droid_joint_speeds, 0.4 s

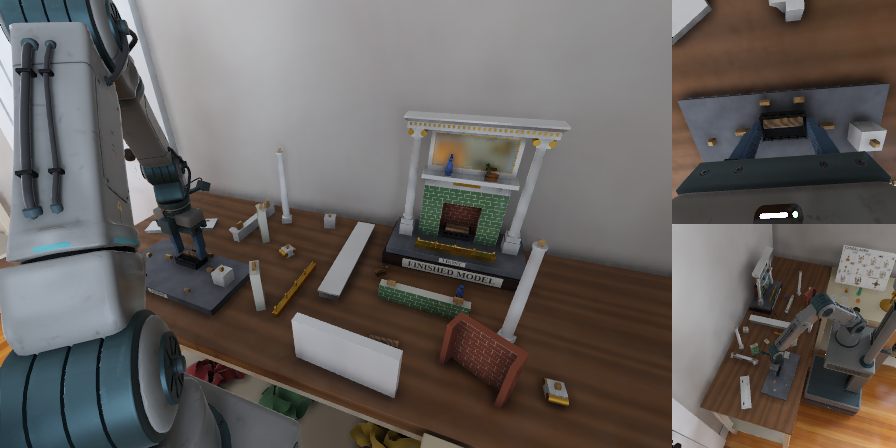R joints -41 39 -1 103 -1 37 42, 453 332 51, 1 -1 -100, -3 -100 1, 64. Torso joints 528. Base. Camera -16 -258 525, 79 33 -52, 37 -93 -2

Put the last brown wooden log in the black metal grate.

[0.26, -0.21, 0.00, 0.23, 0.00, -0.02, -0.25, 0.42, 0.000, 0.000, 0.000, 0.000]
